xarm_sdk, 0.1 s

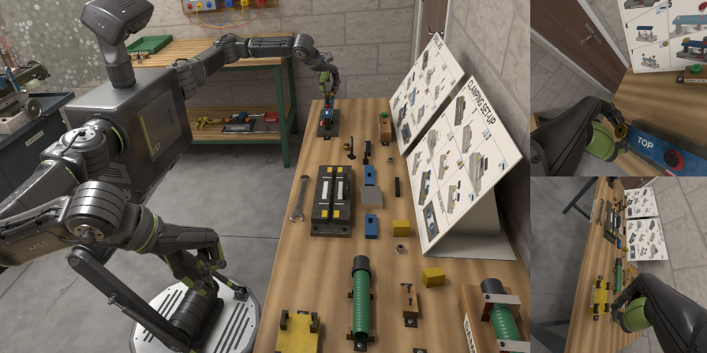R 452 -449 202, 35 -20 -91, 40 91 -4, 0, tips 14 37 123, 19 48 125, 6 44 68, -10 41 60, -22 40 55. L 422 601 100, 0 -1 -100, -51 -86 1, 28, tips 16 -25 124, 24 -68 125, 6 -69 125, -10 -40 64, -21 -39 57. Base. Camera 748 -837 703, -34 77 -54, 94 33 -12
right.set_servo_cartesian([452.1, -449.1, 201.6, -177.4, 23.8, 157.2])
right.set_gripper_position(0)
right.move_thumb(13.8, 37.3, 122.9)
right.move_index(18.7, 48.3, 124.8)
right.move_middle(6.1, 43.8, 68.1)
right.move_ring(-9.8, 41.4, 60.3)
right.move_little(-21.8, 39.6, 54.8)
left.set_servo_cartesian([421.7, 601.2, 100.4, 179.6, -0.4, -30.9])
left.set_gripper_position(251)
left.move_thumb(15.5, -25.3, 123.9)
left.move_index(23.7, -68.4, 124.9)
left.move_middle(6.0, -69.0, 125.1)
left.move_ring(-9.6, -40.4, 63.6)
left.move_little(-21.5, -39.3, 57.4)
base.move(0.0, 0.0, 0.0)

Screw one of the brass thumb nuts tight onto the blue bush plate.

right.set_servo_cartesian([453.0, -449.4, 201.2, -177.4, 23.7, 157.2])
right.move_thumb(14.8, 40.3, 122.1)
right.move_index(18.3, 50.2, 124.7)
right.move_middle(6.1, 43.8, 68.0)
right.move_ring(-10.0, 41.6, 60.5)
right.move_little(-21.0, 40.1, 55.5)
left.set_servo_cartesian([423.0, 601.6, 100.0, 179.9, 0.1, -20.8])
left.set_gripper_position(72)
left.move_thumb(16.6, -43.2, 119.4)
left.move_index(22.8, -60.2, 123.5)
left.move_middle(6.0, -60.2, 122.5)
left.move_ring(-9.6, -40.5, 62.3)
left.move_little(-20.6, -39.4, 56.2)
base.move(-0.1, 0.0, 0.0)
